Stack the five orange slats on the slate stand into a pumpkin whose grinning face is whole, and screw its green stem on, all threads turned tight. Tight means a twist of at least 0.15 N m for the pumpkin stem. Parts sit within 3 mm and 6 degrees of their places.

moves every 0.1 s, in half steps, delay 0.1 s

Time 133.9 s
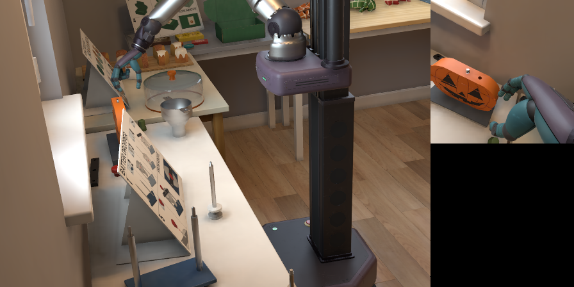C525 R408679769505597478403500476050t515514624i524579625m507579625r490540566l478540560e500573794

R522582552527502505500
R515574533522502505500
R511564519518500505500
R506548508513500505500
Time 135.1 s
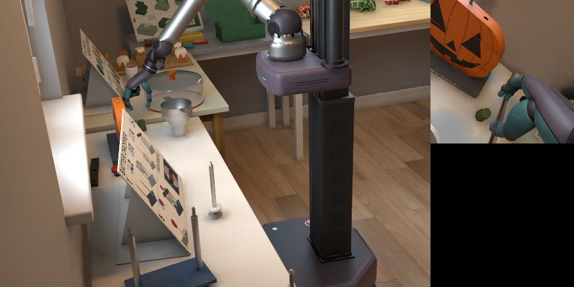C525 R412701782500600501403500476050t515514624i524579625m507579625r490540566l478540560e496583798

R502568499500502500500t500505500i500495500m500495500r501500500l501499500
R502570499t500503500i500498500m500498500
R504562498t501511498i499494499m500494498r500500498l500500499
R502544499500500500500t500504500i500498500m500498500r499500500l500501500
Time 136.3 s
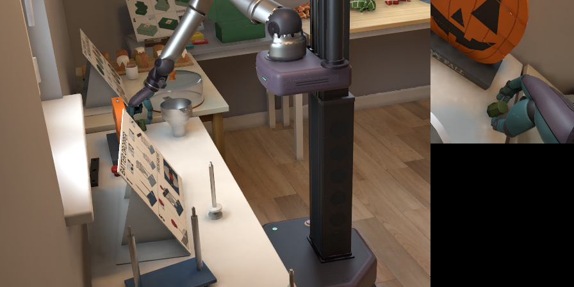C525 R412719782500600500403500477030t515524625i524568626m506570625r490540566l478539559e491597803

Ri500494500m500495500
Rt500505500i500494500m500495500
Rt500500499i500498500m500494500
hold
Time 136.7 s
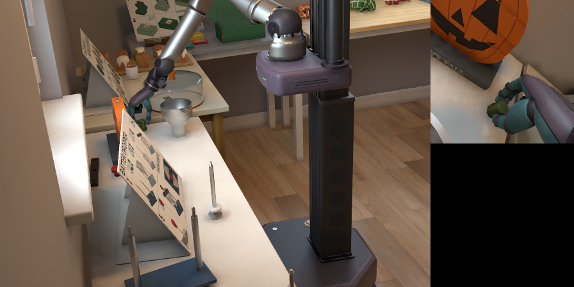C525 R412719782500600500403500477021t515528625i524564626m506565626r490540566l478539559e491597803

Rt501506499i499495499m500498499
Rt501517496i498491497m500496497r500500498l501500498
Rt502523494i498489497m499494497r500500497
Rm499493497l501500497
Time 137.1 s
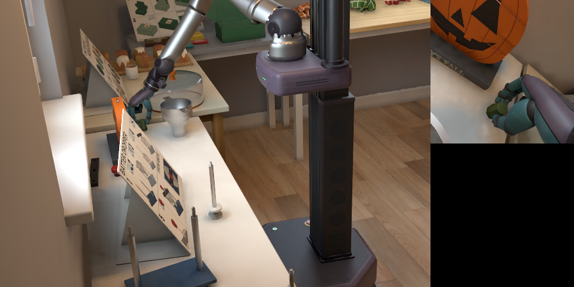C525 R412719782500600500403500477019t515528625i524562626m507563625r490540566l479539559e491597803

Rt503520494m499492497r500500497
Ri498489496r500500497l501500498
Rl500500498
Rr500500497l500500498
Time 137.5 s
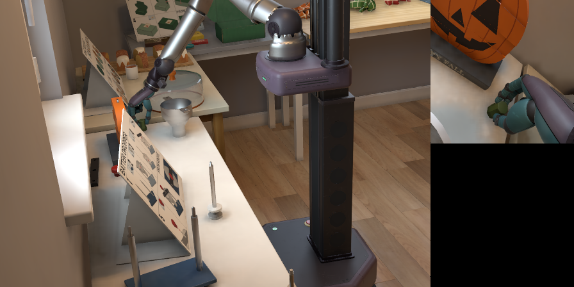C525 R412718782500600500403500477018t514530624i524562626m506563625r490540562l479539556e491597803

R502496499
R502488499r500501497l500501498
R502478499
R502460499
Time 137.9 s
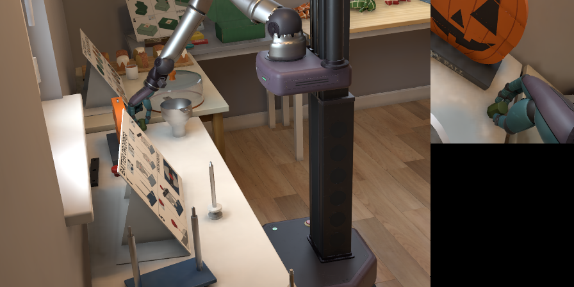C525 R412718782500600500403500477018t514530624i524562626m506563625r490540559l479540553e491596803

R503440496r500501498l500501498
R503418496
R499400494
R496384486500496500500r499501499l500501499
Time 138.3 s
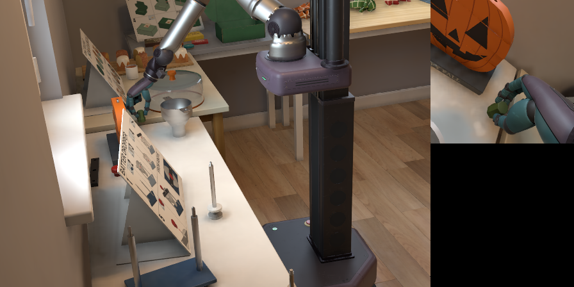C525 R412707782500600500403500477018t514530624i524562626m506563625r490541557l478541551e494589800

R492374477500490500500
R488372464497484499500
R482376451497480499500
R471390434500474500500t503521493i498487496m500491496r500501500
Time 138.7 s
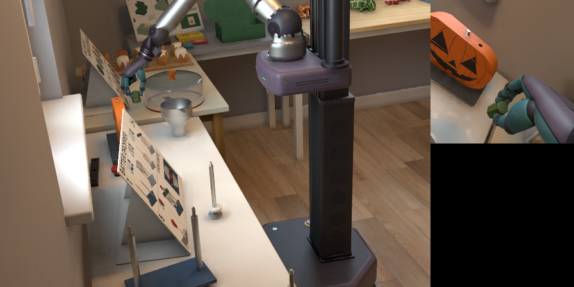C525 R410685777500600500404500471018t514530624i524562626m506563625r490542556l478542551e499573793

R464406418500468500500e493464452
R458426400500464500500e477484456
R455444393498462501500e466500461
R455464393498464501500e458514467
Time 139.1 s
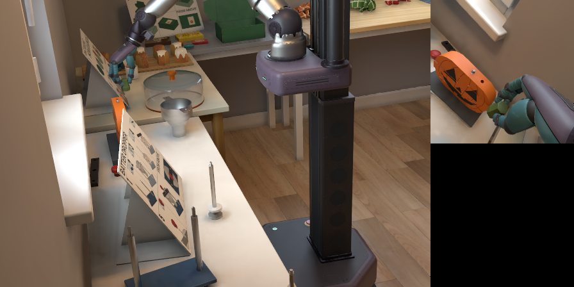C525 R403668760500600500413500450017t514530624i525562626m506563625r490543556l478542551e497566783

R458478400498466501500
R464490413500472500500
R471498428500478500500
R478502448500484500500
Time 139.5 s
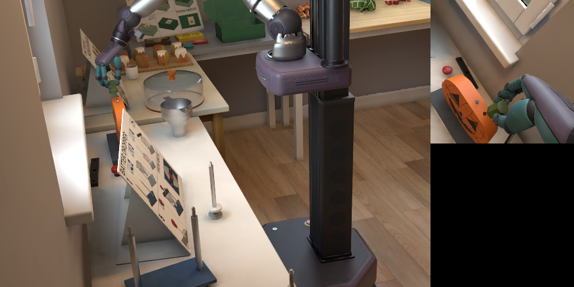C525 R395666744500600500424500435017t514530624i525562626m506563625r490543556l478542551e490570778

R486504465498488501500
R493502481
hold
hold
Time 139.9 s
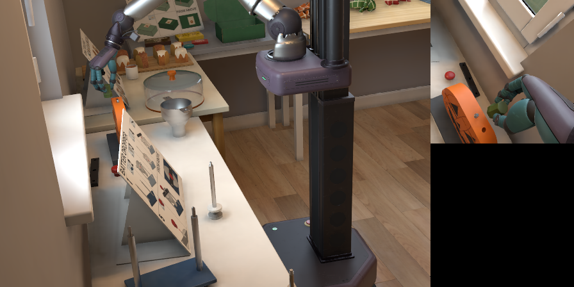C525 R393667739500600499427499431017t514530624i525562626m506563625r490543556l478542551e487572777

hold
hold
R513500499
R525502497
R538504496
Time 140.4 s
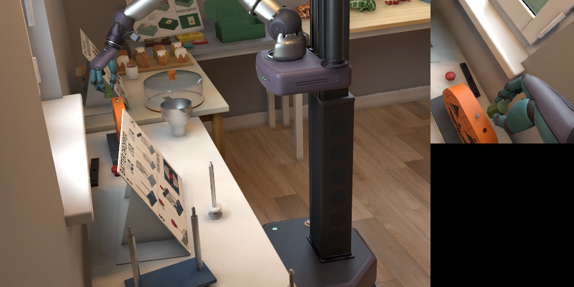C525 R394667739500600499427499432017t514530624i525562626m506563625r490543556l478542551e487572777

R546506494
R538508496497500499500
R523510498
R511510499
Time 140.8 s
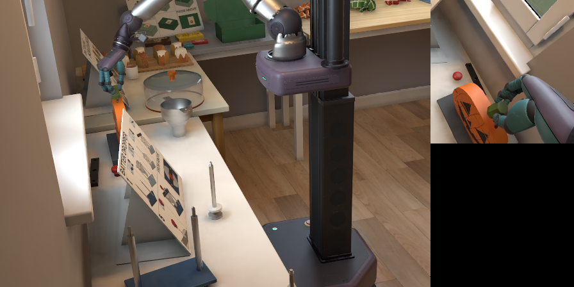C525 R401668738500600498427499432017t514530624i525562626m506563625r490543556l478542551e491569779

R504510500
R503508501
R503508501
R502506499
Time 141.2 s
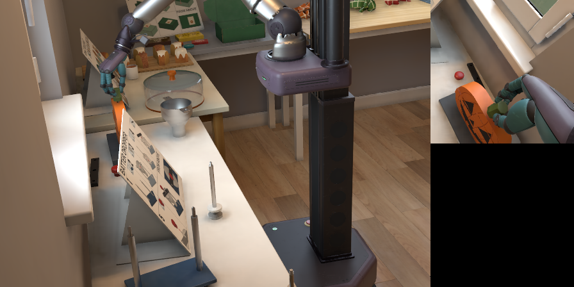C525 R401670738501600498427499432017t514530624i525562626m506563625r490543556l478542551e491570780

R502506499
hold
Rt503524492i497486495
Rt504526490i497484494m500489495
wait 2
R502498499500516500500t504525491i496485494m499490496
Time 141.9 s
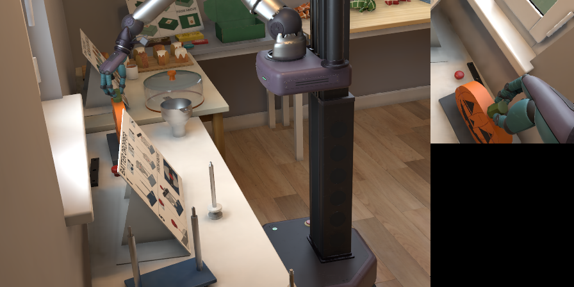C525 R401671738500600498427499432017t514530624i525561626m507562625r490543556l478542551e490571780

R504498498502534499500
R504500498505560496500t504524492i496486495m499491496
R502500499505580491500
R502500499506590489500
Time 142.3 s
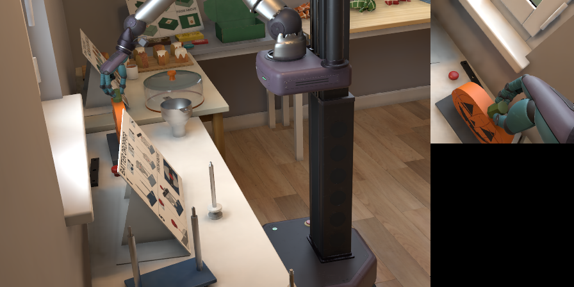C525 R401671738501600498416500446017t514530624i524562626m506563625r490543556l478542551e491566773

R500500500504592485500t504523492i498486495
R501500502505590482500m500491497
R499500503501594478500
R500500504496610473500t504523492
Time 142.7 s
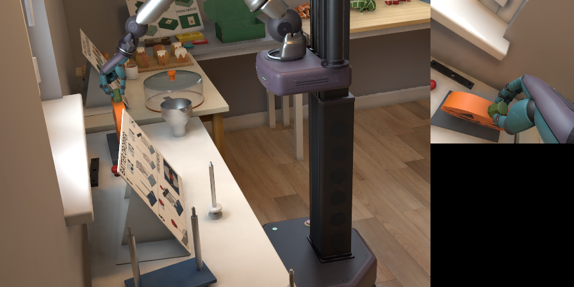C525 R401671738510599497401510504018t514529624i524561625m506563624r490543556l478542551e490559735

R501500506493624470500i497488496e479560351
R503500507489632472500
R505502506485636478500
R509502505484636485500
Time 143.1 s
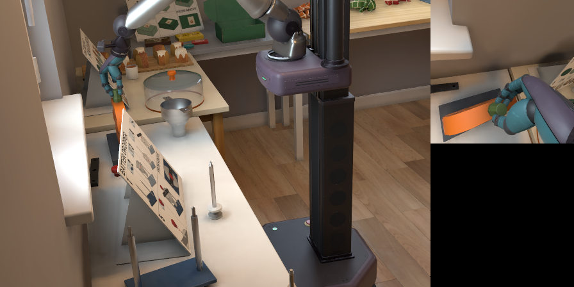C525 R401671739517596480431526568019t515528625i523561625m506563624r490543556l478542551e487569713

R510502502487636491500
R511502499491636495500
R512502497495636498500t501525492m501491498
R511504495495636498500
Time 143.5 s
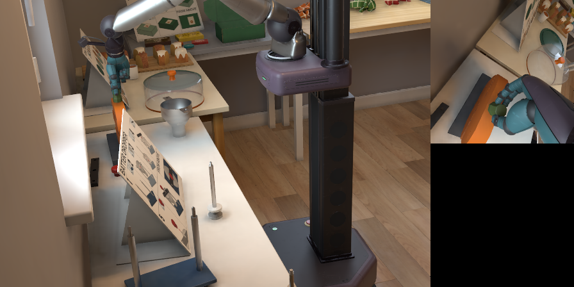C525 R401671739500595467494533594020t516527625i523561625m505563624r490543556l478542551e484577707

R510504493496636500500
R507504492496636500500
R505504491496634502500i499490497m500491498
R502504490495628503500
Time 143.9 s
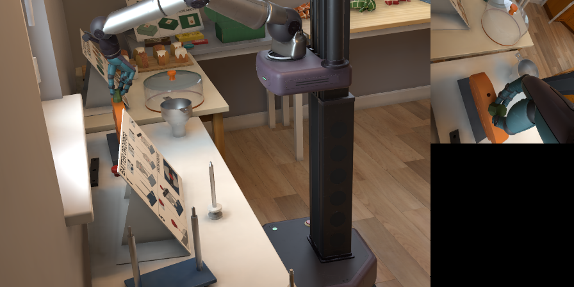C525 R402671739476595478566533568020t515527625i523560625m506564624r490543556l478542551e479585705

R500504491495612503500e477528522
R499504494495586503500
R497504495497556504500t501514496i499494498m500495499
R498504496497528504500t500501500i500499500m500499500
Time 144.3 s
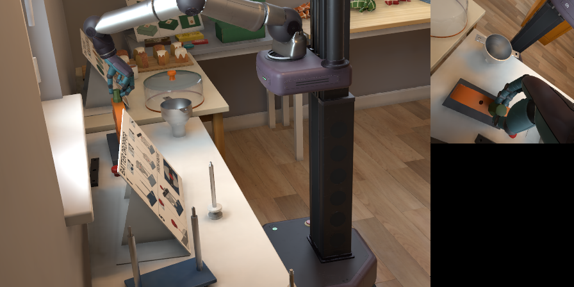C525 R402671738467595499594533510020t514527625i524560626m507564624r490543556l478542551e475591708

Rt500498500i500502500m500502500
Rt500496500i499504500m500504500
Rt500494499i500509499m500507500r500499502l500499501
R500502500t501496499i500509499m500508500r500497503l500498504
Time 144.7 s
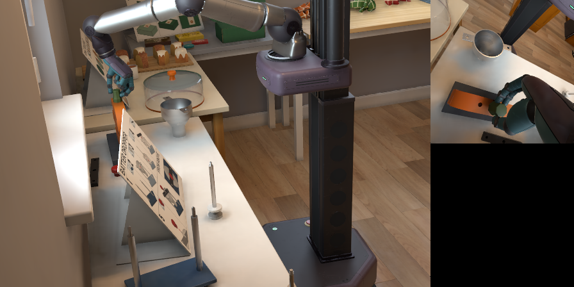C525 R402671738467594502594533498027t514524625i525564626m507567624r490543556l478542551e474591709

Rt501499500i499507500m500504501r500498506l501497504
Rt501502500i499502500m500499501r500499504l501498505
R504498503500492500500t501500500i499501500m500499501r500500503
R502498504500478500500t500499500r500500502
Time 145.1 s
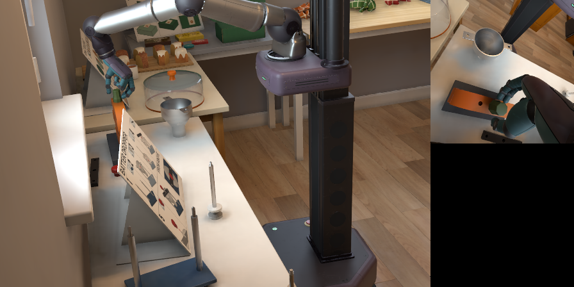C525 R402671738466594502594534498034t515522625i524572625m507572625r490541561l478539556e474591709

R502498504500452500500r500500502l500500502
R501498506500420500500r500500502
R499498507500392500500r500500502
R500498509500374500500r500500502l501500502
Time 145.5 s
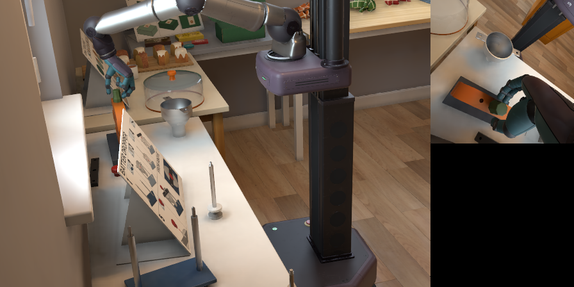C525 R402671738467594493591534522036t515521625i524572625m507572626r490540564l478539558e475590708

R497498508500366500500r500500502
R496498506500362500500e530462488
R495498504502362499500
R495498504502362499500
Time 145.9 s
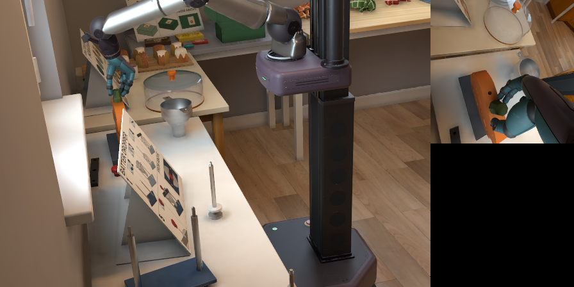C525 R401671738485594469540535585036t515521625i524572625m507572626r490540566l479539560e481582705

R495498503503362501500
R494498501501360502500
R496498500500360500500
R496498497500362500500
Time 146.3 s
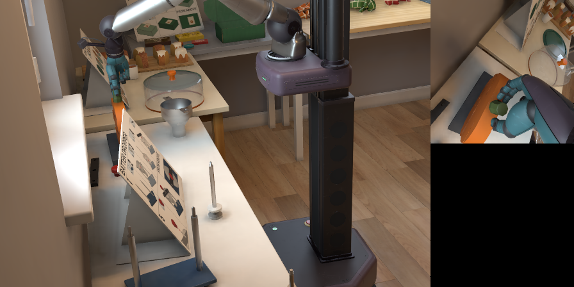C525 R401671738510594467472534590036t515521625i524572625m507572626r490540566l479539560e484575709

R496498497501362502500
R497498495501362502500
R500496496501360502500
R500496496500360500500
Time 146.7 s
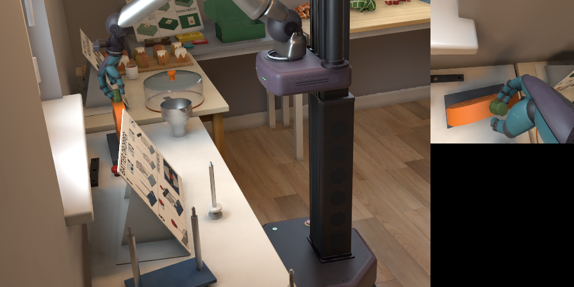C525 R401671738533594490411535529036t515521625i524572625m507572626r490540566l479539560e484566729

R502496495498362501500
R504498494498362501500
R505498496498362501500e478528581
R507498497497360499500
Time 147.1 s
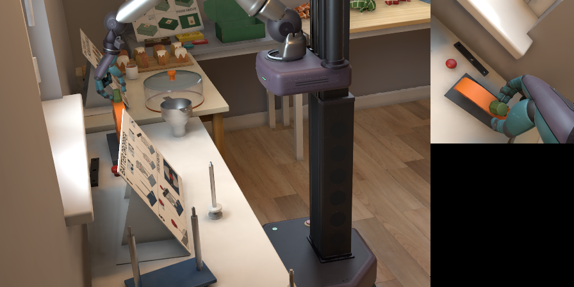C525 R401671738530594518419535452036t515521625i524572625m507572626r490540566l479539560e482568746

R507498497499360498500
R510500498499360498500
R509500500499362498500
R510500502499362498500
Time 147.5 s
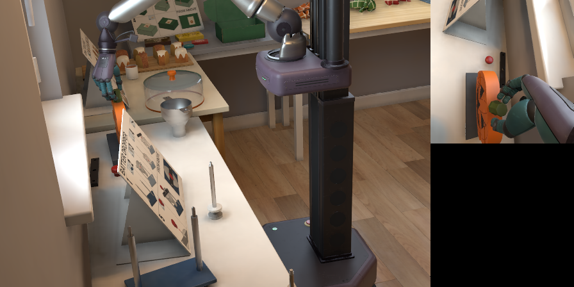C525 R401671738510594534474535410036t515521625i524572625m507572626r490540566l479539560e478573753

R509498505499362498500
R509498505499362498500
R509498505500364500500t500503499m500499499
R509500505500368500500t501510498i500497500m500495499r500500499l500500499
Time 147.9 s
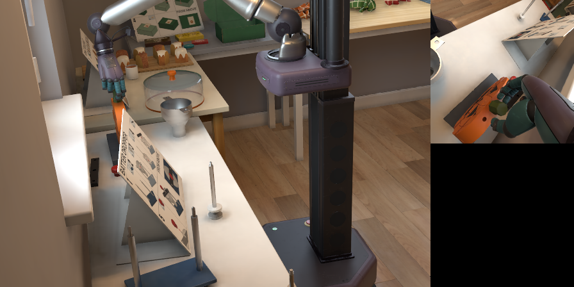C525 R401671738479594528558535427036t515521625i524572625m507572626r490540566l479539560e474581756

R506498504500384500500t500503499i500499500m500499499r500499500l500501500
R504500505501412497500t500509498i500496499m499496499r500500498l500501498
R504500503501444497500t500499500i500501500m500500501r500500501l500500501
R503500501502472499500t500504500i500498500m500497500r500500499l500500499
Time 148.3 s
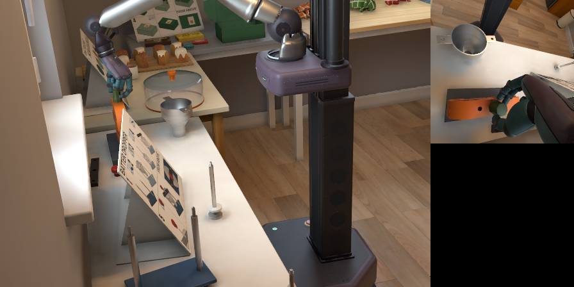C525 R402671738466594509591535478027t516527623i524570625m506568624r490540565l479540559e473582755

R503500501500490500500t500509498i499496500m500496499r500500497l500500497
Rt500511497m500495498r500500497l501500497
Rt500509498i500496499r500500497l501501497
Rt500505499i500499500m500496499r500500497l501501498
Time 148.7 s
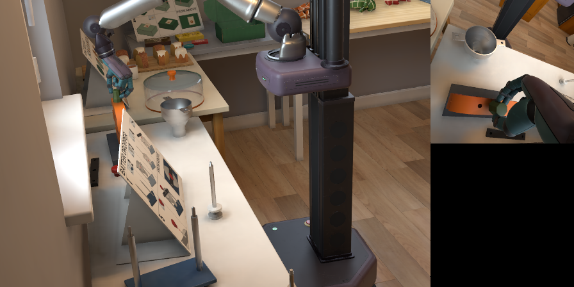C525 R402671738466594506593534485024t516528623i523567625m506568625r490540563l479539557e473582755

Rt500509498i500498499m500494498l500500498
Rt501516496i499495499m500491497r500500497l500500498
R503498501500506500500t501519495i499494499m500490497r500501497l500500498
R500500500500522500500m500489497l500501498
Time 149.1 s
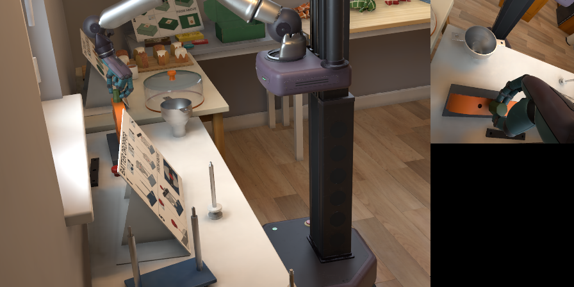C525 R402671738466594506593534485024t516528624i523566624m506568625r490540560l479540554e473582755

R500500500498548501500t501519494i500494498m499488496r500501498l500501498
R499500498499580503500r500501498
R498500496499608503500l500501499
R496500495501626502500m500488496r499501499
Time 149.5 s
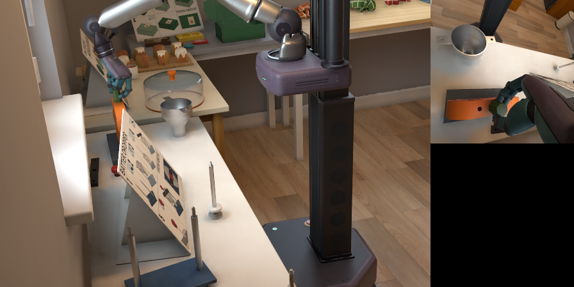C525 R402671738469594514586534462022t515529624i523565624m506568625r490541557l478541552e473582755

R496500495501636502500
R495500498501638502500
R493500499501640502500
R494500501501640502500
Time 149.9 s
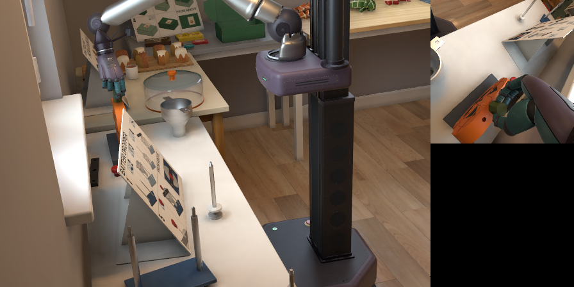C525 R401671738488594532533534412022t515529624i524564624m506568625r490542556l478542551e475579756

R495500503501640502500
R495500504501640502500e527454454
R496500506501638502500
R497500508501638502500
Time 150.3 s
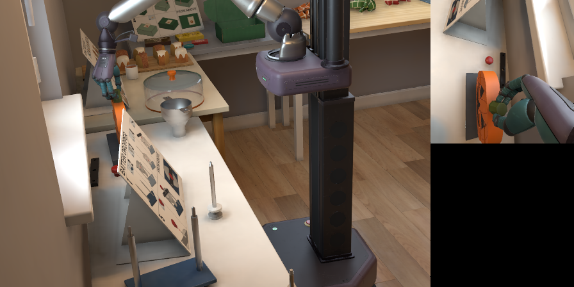C525 R401671738520594528447534422022t515529624i524564624m506568625r490542556l478542551e481569750

R497500508503638501500
R500500509503640501500
R502500508503640501500
R502500510500640500500
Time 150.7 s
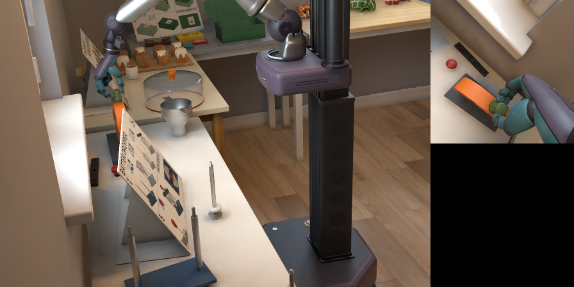C525 R401671738534594504407534489022t515529624i524564624m506568625r490542556l478542551e484565734

R504500509500638500500
R506500508502638499500
R508500507502638499500t502520493i499495499r500501499
R507500506501640497500
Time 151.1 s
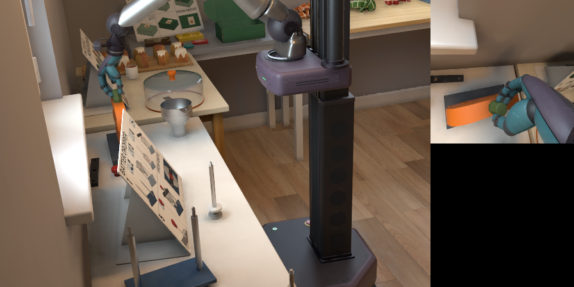C525 R401671738525594477430534562022t516529624i524564624m506567625r490542556l478542551e485570716

R509500505499640498500e484562428
R508500503499640498500
R509500500499638498500
R509500500499638498500
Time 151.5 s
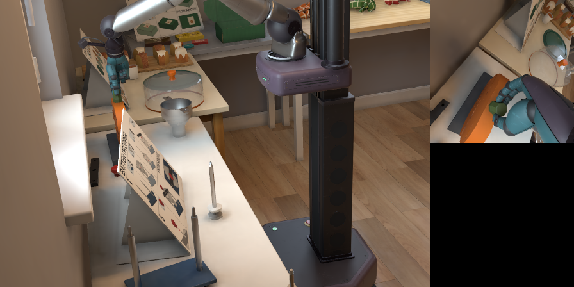C525 R401671738499594466501534594022t515529624i524564624m506567625r490543556l478542551e482579706

R508500498499638498500
R507500497497638499500
R506502495497636499500
R506502495498632501500t504519494
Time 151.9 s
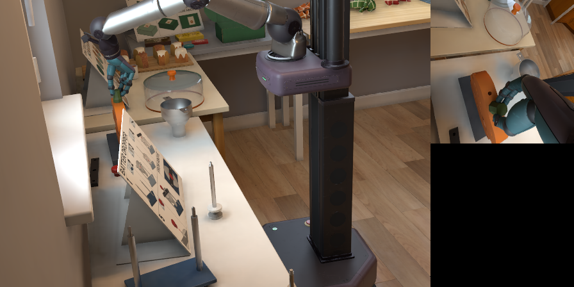C525 R402671738476594476564534569022t515529624i524564624m506568625r490543556l478542551e479586705

R505502496498616501500
R503502496496588502500
R502500499496558502500t502511497i499497499m500493498
Rt499501500i500499500m500499500
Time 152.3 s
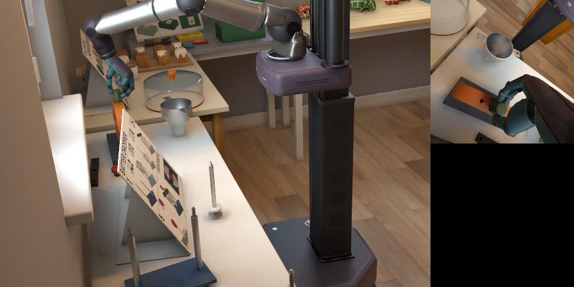C525 R402671738466594498594534510022t516529624i524564624m506567625r490543556l478542551e475590709

Rt499498500i500502500m500502500
R501500502498502501500t500498500i500502500m500503500
Ri500502500
Rm500501500
